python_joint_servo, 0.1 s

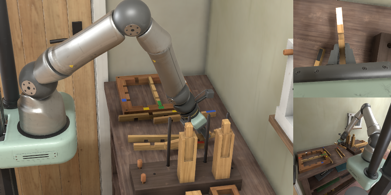R joints 29 47 32 120 38 -14 113, 581 12 74, 50 14 -86, 25 -97 -1, 13. Torso joints 585. Base. Camera 157 -1336 1041, 14 85 -51, 99 -15 1
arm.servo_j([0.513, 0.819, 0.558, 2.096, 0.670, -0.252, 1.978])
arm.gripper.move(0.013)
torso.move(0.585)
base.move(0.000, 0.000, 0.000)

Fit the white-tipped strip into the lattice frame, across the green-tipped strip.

arm.servo_j([0.401, 0.808, 0.555, 2.116, 0.763, -0.322, 2.012])
arm.gripper.move(0.001)
